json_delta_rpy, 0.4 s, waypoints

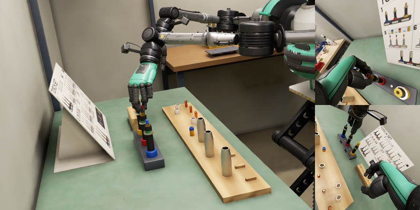R 530 -288 183, 0 0 -100, 85 52 0, 29, tips 15 25 124, 23 69 126, 6 69 125, -10 40 66, -21 39 59. L 648 1 141, 0 1 -100, -64 -77 -1, 9, tips 14 -34 125, 24 -58 126, 6 -59 126, -10 -40 66, -21 -39 59. Base. Camera 774 1106 519, -15 -93 -32, -97 20 -12

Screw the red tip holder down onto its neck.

{"right": {"position": {"x": 0.0, "y": 0.4, "z": -0.4}, "thumb": {"thumb_x": 0.1, "thumb_y": -0.2, "thumb_z": 0.0}, "index": {"index_x": -0.2, "index_y": 0.0, "index_z": 0.0}, "middle": {"middle_x": 0.0, "middle_y": 0.1, "middle_z": 0.0}, "ring": {"ring_x": -0.1, "ring_y": 0.2, "ring_z": 0.3}, "little": {"little_x": 0.2, "little_y": 0.0, "little_z": 0.0}}, "left": {"position": {"x": -1.2, "y": -0.2, "z": -0.4}, "rotation": {"roll": 0.0, "pitch": 0.0, "yaw": 5.5}, "grip": 0.00, "thumb": {"thumb_x": 2.5, "thumb_y": -14.5, "thumb_z": -5.6}, "index": {"index_x": -1.4, "index_y": 6.4, "index_z": -2.9}, "middle": {"middle_x": 0.0, "middle_y": 6.6, "middle_z": -3.3}, "ring": {"ring_x": 0.0, "ring_y": 0.0, "ring_z": -3.0}, "little": {"little_x": 1.0, "little_y": 0.0, "little_z": -3.0}}, "base": {"forward": 0.0, "left": 0.5, "turn_left": 0.0}}
